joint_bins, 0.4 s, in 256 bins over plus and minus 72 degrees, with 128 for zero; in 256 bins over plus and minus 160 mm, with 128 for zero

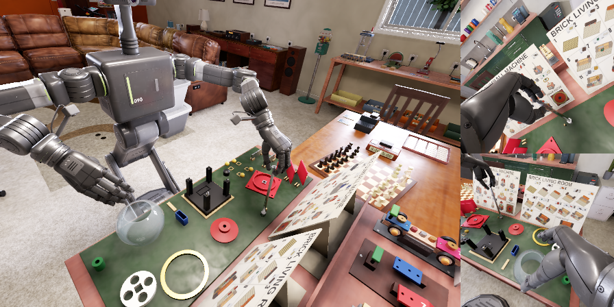R joints 83 89 -78 119 -78 46 -148, 413 -292 244, -5 54 -84, 100 8 0, 96, tips 15 -12 123, 21 106 124, 4 106 125, -13 107 122, -28 104 102. L joints 91 21 -82 70 53 -66 52, 679 86 240, 14 -3 -99, -99 3 -14, 17, tips 15 -31 124, 24 -63 125, 6 -62 125, -10 -40 66, -22 -39 60. Torso joints 305. Base. Camera 918 -409 680, -53 61 -59, 72 69 7

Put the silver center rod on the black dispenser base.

128 128 128 128 128 128 128 255 128 128 128 128 128 128 128 128 128 128 128 128 128 128 128 126 128 128 128 127 129 129 10 127 124 128 128 133 128 128 133 128 128 128 128 128 128 128 128 128 128 128
